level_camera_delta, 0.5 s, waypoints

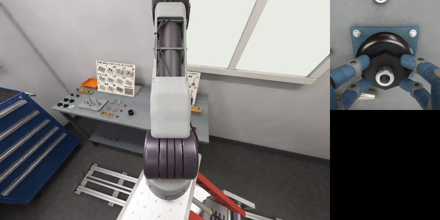R 15 630 588, 0 100 1, -98 0 22, 40, tips 19 -28 146, 18 29 146, -18 28 146, -18 -28 146. Base. Camera 1518, 0 72 69, 100 0 0

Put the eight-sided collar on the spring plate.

R500500500500501500502t500499500i500501500m500501501r500499500 B500500500
